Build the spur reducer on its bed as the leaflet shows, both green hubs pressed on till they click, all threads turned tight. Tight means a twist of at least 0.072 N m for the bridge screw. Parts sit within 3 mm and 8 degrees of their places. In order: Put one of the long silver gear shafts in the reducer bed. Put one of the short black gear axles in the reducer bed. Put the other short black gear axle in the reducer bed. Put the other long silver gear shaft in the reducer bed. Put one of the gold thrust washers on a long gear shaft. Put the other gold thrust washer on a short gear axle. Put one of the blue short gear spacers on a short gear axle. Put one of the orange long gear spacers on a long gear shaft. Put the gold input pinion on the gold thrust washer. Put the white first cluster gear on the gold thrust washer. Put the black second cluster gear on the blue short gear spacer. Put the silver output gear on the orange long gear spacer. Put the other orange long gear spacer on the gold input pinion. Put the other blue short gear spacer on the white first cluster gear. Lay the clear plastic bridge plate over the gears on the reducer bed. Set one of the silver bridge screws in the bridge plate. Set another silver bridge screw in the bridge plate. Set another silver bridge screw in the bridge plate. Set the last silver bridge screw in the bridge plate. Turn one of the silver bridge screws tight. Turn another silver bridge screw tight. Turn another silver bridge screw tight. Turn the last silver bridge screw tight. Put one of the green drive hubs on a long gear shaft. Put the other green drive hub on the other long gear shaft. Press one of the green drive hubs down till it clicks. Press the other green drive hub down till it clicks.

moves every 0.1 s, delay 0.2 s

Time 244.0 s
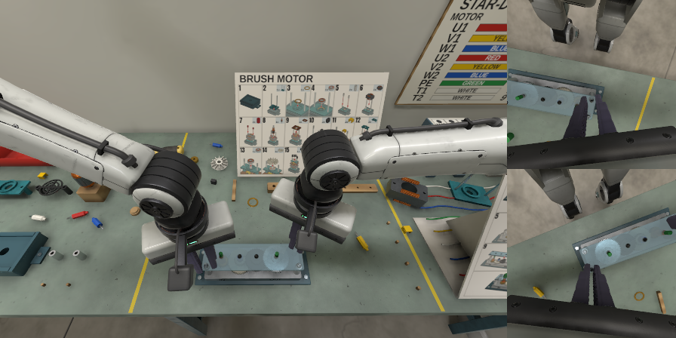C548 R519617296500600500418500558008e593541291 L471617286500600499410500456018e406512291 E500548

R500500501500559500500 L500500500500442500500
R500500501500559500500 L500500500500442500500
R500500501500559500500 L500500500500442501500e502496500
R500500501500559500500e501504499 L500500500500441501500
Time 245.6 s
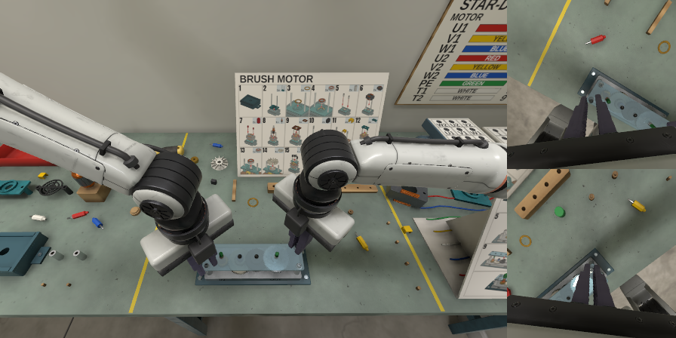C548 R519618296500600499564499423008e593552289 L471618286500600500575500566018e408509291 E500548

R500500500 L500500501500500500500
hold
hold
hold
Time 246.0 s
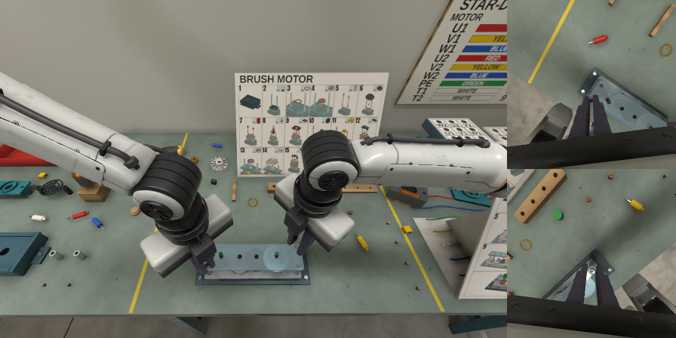C548 R519618296500600500562500422018e593551289 L471618286500600500574500567008e408509291 E500548

R500500500500476500500 L501500501500525500500
R500500500500451500500 L501500501500550500500e500501500
R500500500500442500500 L501500501500558499500
R500500500500442500500e500491502 L501500501500559499500e499501500
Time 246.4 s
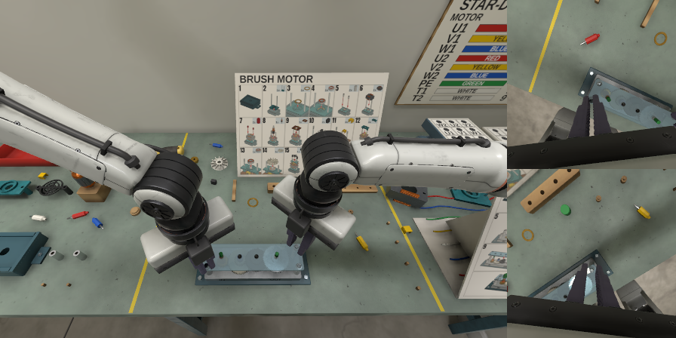C548 R519618296500600500580500440018e593551289 L471618286500600500589500546008e408509291 E500548

R500500500500442499500 L501500501500559500500
R500500500500441499500 L501500501500559500500
R500500500500441500500 L501500501500559499500e498501500
R500500500500442500500 L501500501500559499500
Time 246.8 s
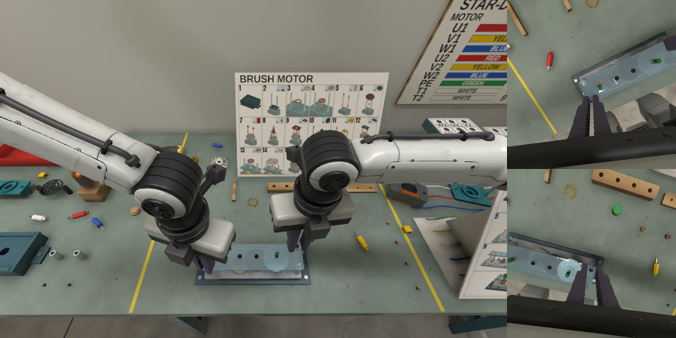C548 R519618296500600501599500513018e594548290 L471617286500600499596500470008e408510291 E500548

R501500500500442499500 L501500501501559499500
R500500500500441499500e499492502 L501500501500559499500e499501500
R500500501500441500500 L501500501500559499500
R500500500500442500500 L501500501500558499500
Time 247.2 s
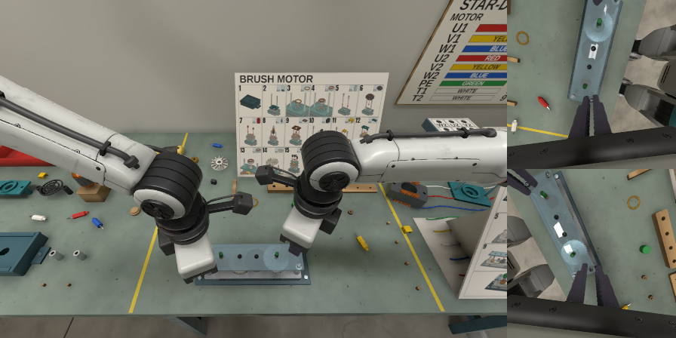C548 R519618296501600500542499591018e593546290 L471618286500600500526500403008e407511291 E500548

R500500500500442500500 L501500501500558499500e500501500
R500500500500442500500 L501500501501559499500
R500500500500442500500 L501500501501559499500
R500500500500441499500e499493501 L501500501500559499500e500499499
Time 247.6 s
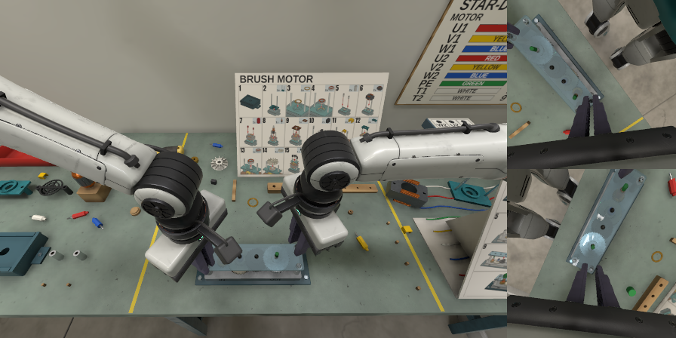C548 R519618296500600500456500590018e593543291 L471618286500600499442499419008e407512291 E500548

R500500501500441499500 L501500501500558499500
R500500501500442500500 L501500501500558499500
R500501500500442500500 L501500501500559499500e499501500
R500500500500442500500 L501500501501559499500
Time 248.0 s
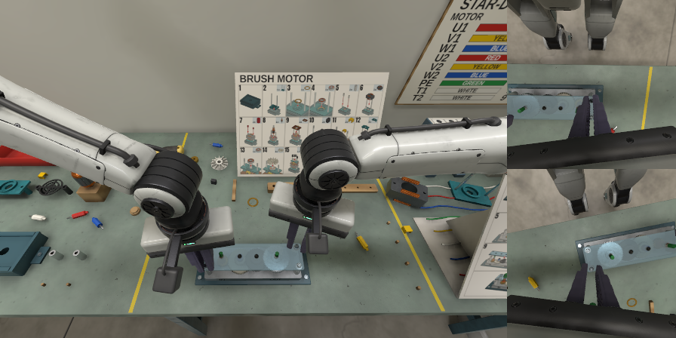C548 R519617296501600500406501533018e593540291 L471617286500600499401500484008e406512291 E500548

R500500500500441500500e499492501 L501500501501558499500
R500500500500445500482 L501500501500554499510e500500500
R500500500500466500500 L501500501500534500509
L501500501500512500500
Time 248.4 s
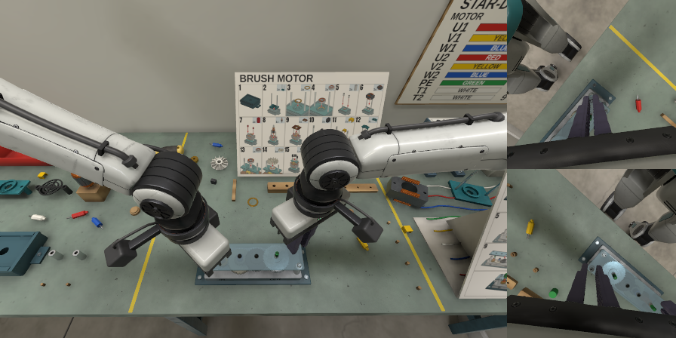C548 R519617296501600500421501439018e593538291 L471617286500600500432500574008e406512291 E500548

L500500500
R501501500500504500500 L499500500500496500500
R501501500500525500500 L500500500500475500500
R501501500500547500500 L500500500500453500500
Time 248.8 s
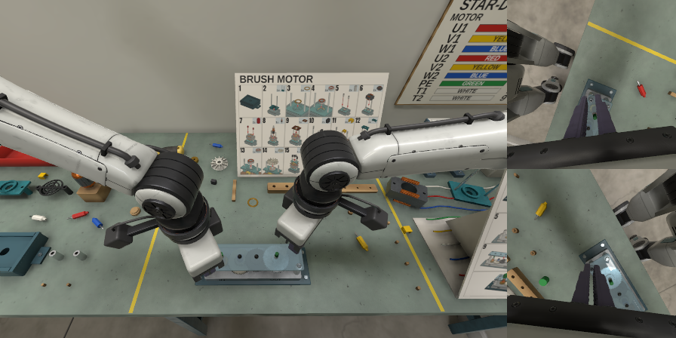C548 R518618296500600500435500424008e592537291 L471618286500600500449500586017e406512292 E500548

R501501500500557500500 L500500500500443500500e500498499
R501501500500559500500 L500500500500442500500
R501501500500559500500 L500500500500442500500
R500501500500559500500e501504499 L500500500500441501500e502497500
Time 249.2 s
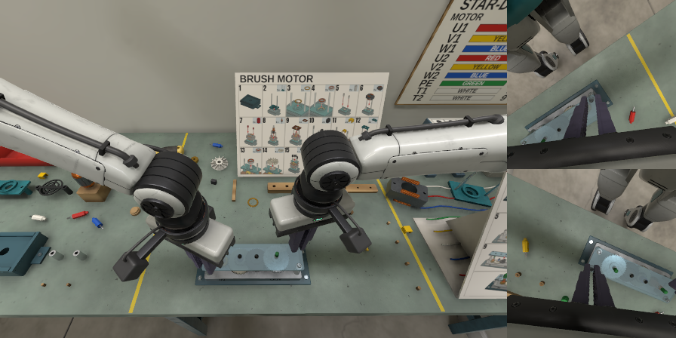C548 R519617296500600501401500484008e593539291 L471617286500600500405500532017e406512291 E500548

R500501500500559501500 L500500500500441501500
R500501500500559501500 L501500500500442500500
R500500500500559500500 L500500499500442500500e501498500
R500500500500559500500 L500500500500441501500
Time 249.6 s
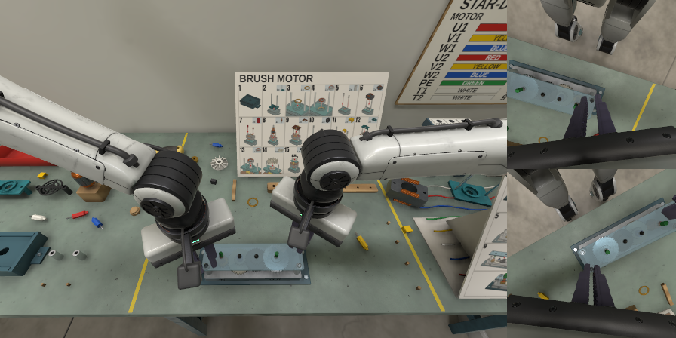C548 R519617296500600501426500567008e593541291 L471617286500600500415500447017e406511291 E500548

R499500501500559501500e499502500 L500500500500441501500
R499500501500558501500 L500500500500442500500e501498499
R499500501500558501500 L499500500500442500500
R499500501500559501500 L499500500500441500500
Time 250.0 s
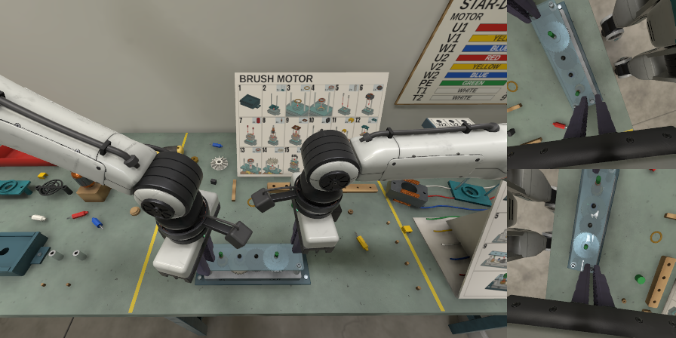C548 R519617296500600500506500600008e593543291 L471617286500600500488500401017e407511291 E500548

R499500501500559500500 L500500500500441500500e502497500
R499500502500559500500 L500500500500442500500
R500500502501558501500 L500500500500442500500
R500500502501558501500 L500500500500442500500e502499500
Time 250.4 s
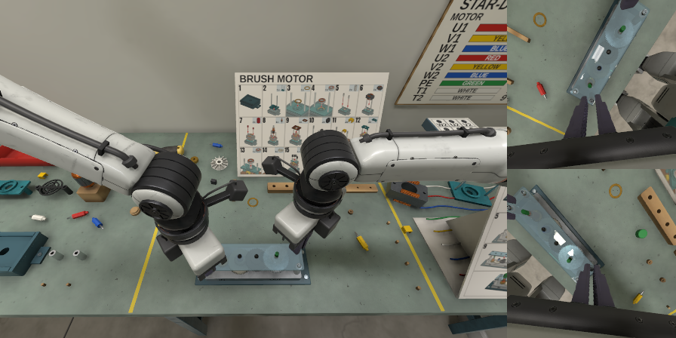C548 R519617296501600500574500567008e593546290 L471617286500600500562500421017e407510291 E500548

R500500502501559500500 L500500500500441500500
R500500502500559500500e500505499 L501500500500441500500e503498500
R500500502500559500500 L500500500499442500500e503496499
R501500502501555500510 L500500501500446500483
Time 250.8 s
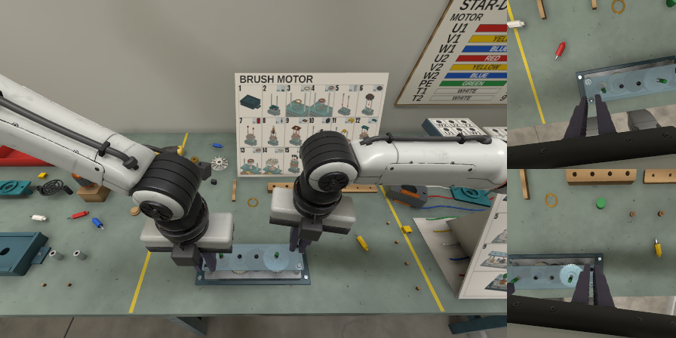C548 R519618296500600500596500474008e593549290 L471618286500600500600500510017e407510291 E500548

R501500502501534500509 L500500501500466500500
R501500502501512500500 L500500500500488500500
hold
hold
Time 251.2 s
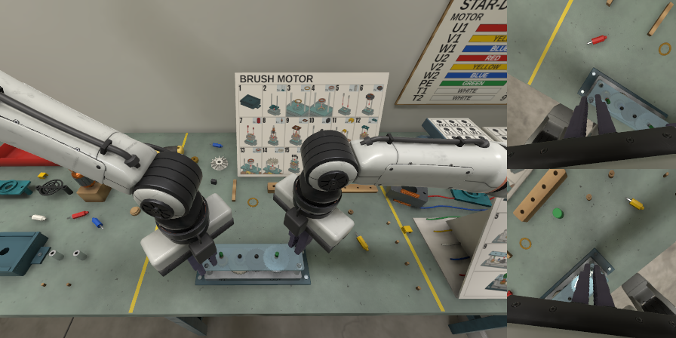C548 R518618296500600500562500421008e593551289 L471617286500600500575500566015e408509291 E500548

hold
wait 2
R500500500500475500500 L501501501500525499500
R500500500500450500500 L501501500500550499500e499502500
R500500500500442500500 L501501500500558500500
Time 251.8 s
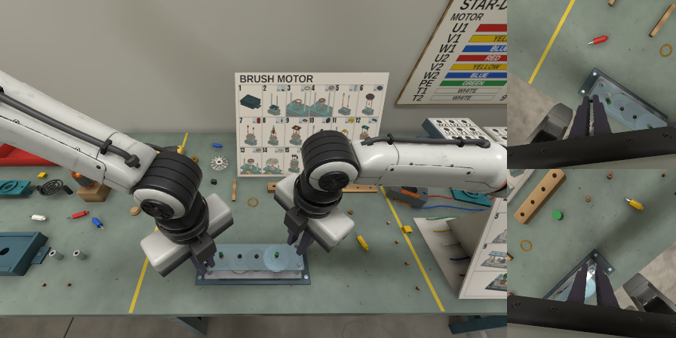C548 R519618296500600501561500421017e593551289 L471617286500600500575500567008e408509291 E500548

R501500500500442499500e500491502 L501500500500559500500
R500500500500442499500 L501500500500559500500
R499500500500441500500 L501500500500559499500e499501500
R500500500499441500500 L501500500500558499500
